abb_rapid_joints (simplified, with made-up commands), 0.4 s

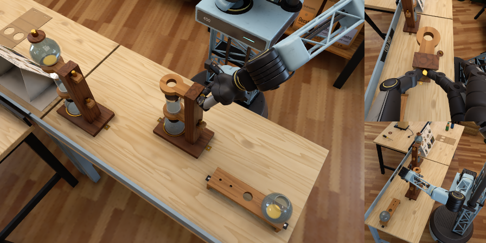R joints -91 67 -90 111 -147 -71 -18, 551 193 349, 3 -59 -81, -99 -13 5, 9, tips 0 -18 176, 30 94 177, 0 14 178, -30 95 176. Torso joints 525. Camera 1036 487 1116, -40 -33 -86, -61 80 -2
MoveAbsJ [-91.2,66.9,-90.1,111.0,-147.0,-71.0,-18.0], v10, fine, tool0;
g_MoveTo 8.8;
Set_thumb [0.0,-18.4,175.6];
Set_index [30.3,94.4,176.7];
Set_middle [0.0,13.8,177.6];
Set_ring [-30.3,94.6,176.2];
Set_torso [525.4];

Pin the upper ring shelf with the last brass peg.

MoveAbsJ [-91.3,66.8,-90.2,111.0,-147.1,-71.1,-18.1], v10, fine, tool0;
g_MoveTo 11.1;
Set_thumb [0.0,-19.3,175.6];
Set_index [30.3,94.3,176.8];
Set_middle [0.0,14.4,178.2];
Set_ring [-30.3,94.3,176.4];
